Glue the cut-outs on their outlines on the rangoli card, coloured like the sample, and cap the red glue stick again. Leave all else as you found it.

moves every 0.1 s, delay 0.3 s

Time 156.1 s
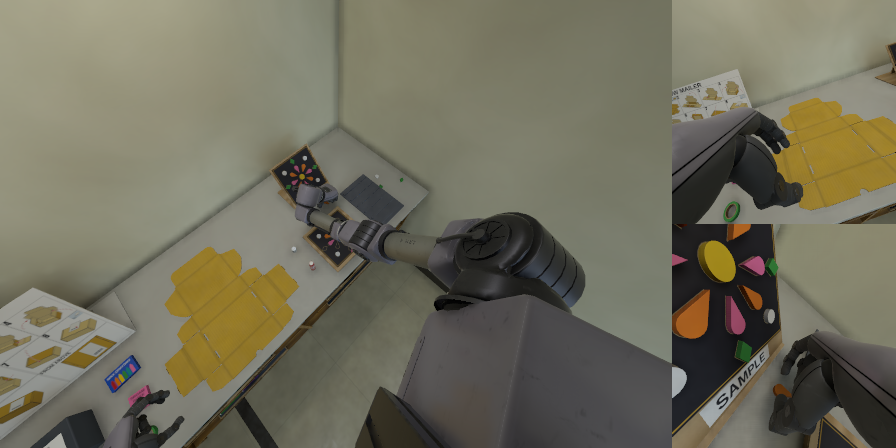C565 R488718381500600500560500580014t515526608i522565610m505543574r489540566l473537559e523638304 L406661207522594526577500436050t515486624i523421625m505421625r489459566l473462559e477641133 E440565

Rt500504500i500495500
Rt500504500i500495500
Rt500504500i500494500
Rt500501500i500497500
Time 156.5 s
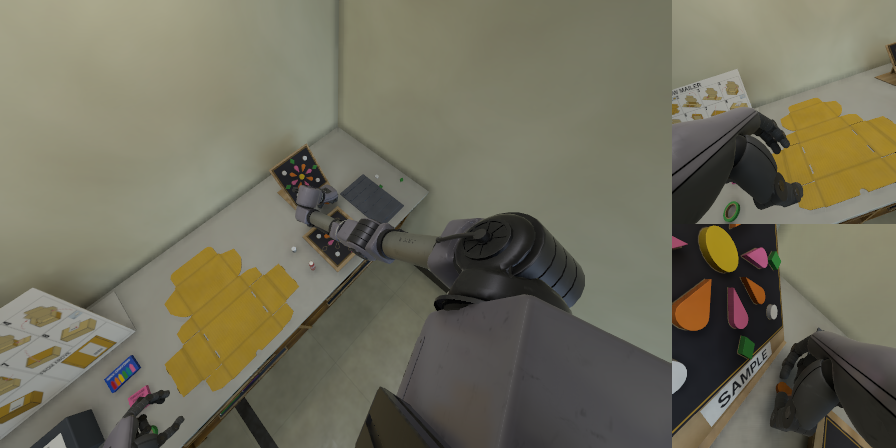C565 R488719381500600500560500580007t516529609i522558610m505543574r489540566l473537559e522638304 L406661207522594526577500436050t515486624i523421625m505421625r489459566l473462559e477641133 E440565

Rt501502499i500497498
Rt501505497i500496496m500500497r500500498l500501498
Ri500495496r500500497l500500497
Rt501508497i500493496m500500497
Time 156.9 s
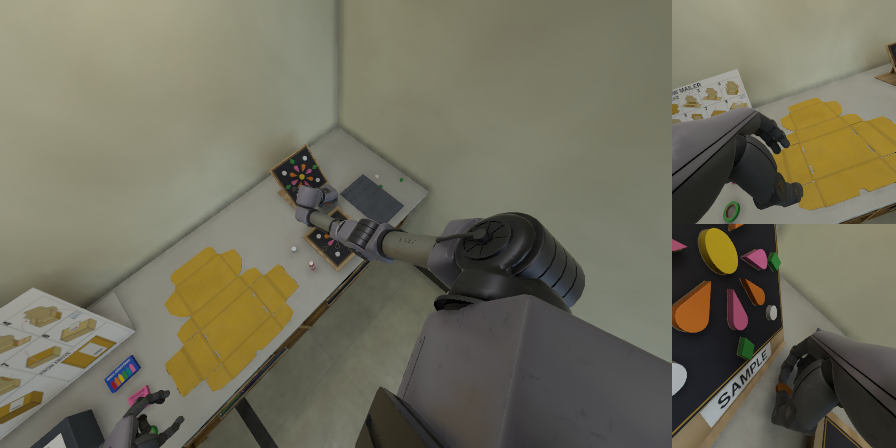C565 R488719381500600500560500580004t515530609i522555611m505543574r489540566l473537559e522638304 L406661207522594526577500436050t515486624i523421625m505421625r489459566l473462559e477641133 E440565

R500495499500499500500t501506498m500500497r500500497l500500498
R499486497500497500500t501505499i500495498m500500497r500500497l500500498
R498480487500489500500m500500497
R496479473500478500500m500500497r500501498l500501498
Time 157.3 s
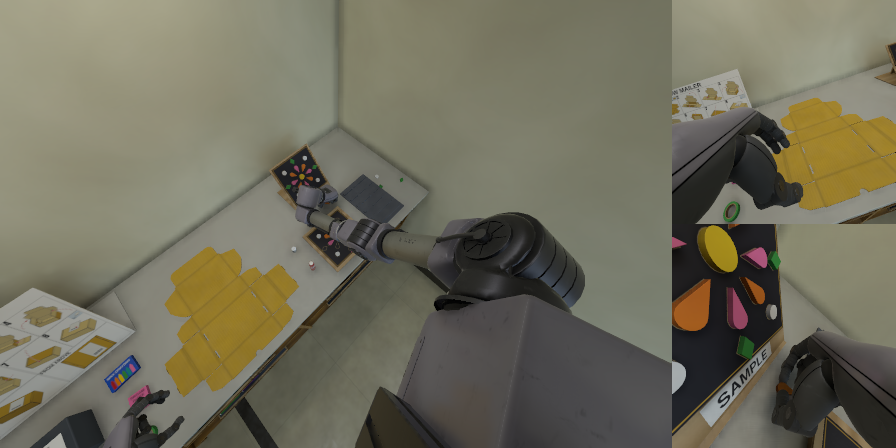C565 R488719381500600500560500580004t515531608i522556610m505543571r489540563l473537556e523639303 L406661207522594526577500436050t515486624i523421625m505421625r489459566l473462559e477641133 E440565

R495482460500469500500i500495497m500501498
R494485455500465500500t501506497i499494496m500501498r500501498
R493487455500464500500t501507497i499493496m500501498r500501498l500501498
R492487455500463500500t501508497m500501498r500501498
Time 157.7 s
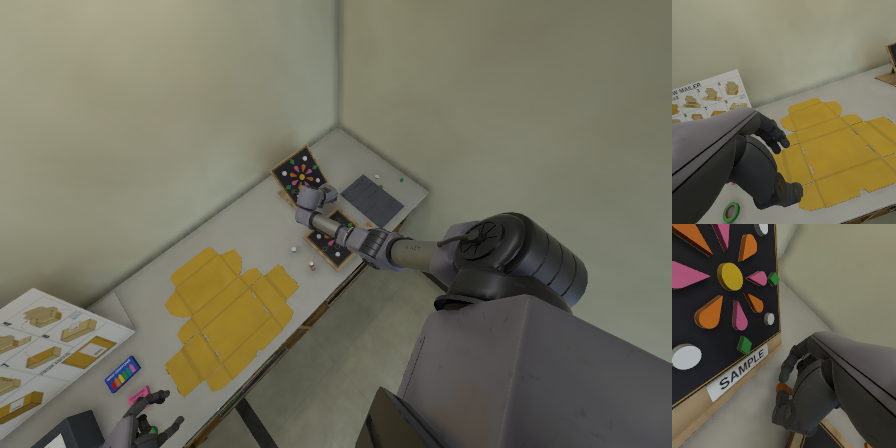C565 R487711373500600500541500591004t515531609i522555611m505543567r489541560l473538554e538648292 L406661207522594526577499436050t515486624i523421625m505421625r489459566l473462559e477641133 E440565

R492488455500463500500i500492496m500500498r500501498
R492489455499464500500t502509496i499492495m500500498l500501499
R493490454499463500500
R493491454499463501500
